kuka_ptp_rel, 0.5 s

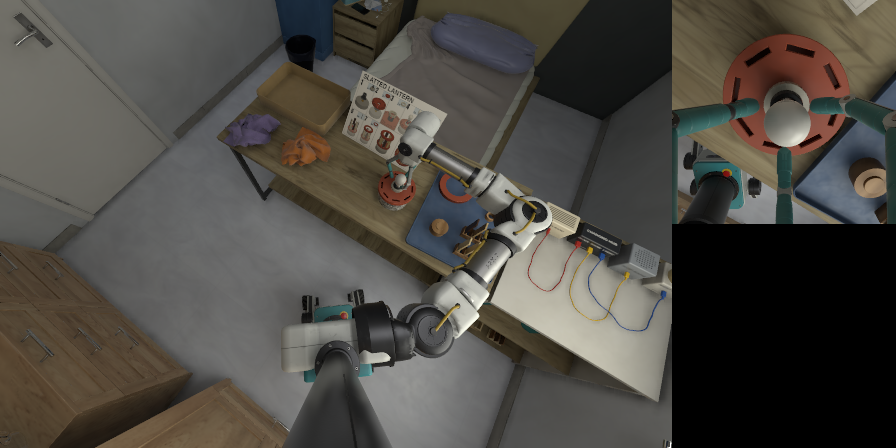R joints 97 57 -93 103 92 -90 166, 590 -326 940, 0 0 -100, -51 -86 0, 56, tips 0 -34 200, 30 18 200, -29 17 200. Torso joints 333. Base. Camera 76 -15 1832, 36 -3 -93, -10 -100 0

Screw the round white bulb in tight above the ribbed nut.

PTP_REL {A1 0.07, A2 -0.13, A3 -0.27, A4 0.01, A5 -0.43, A6 -0.21, A7 -34.28}
GRIP(55.8)
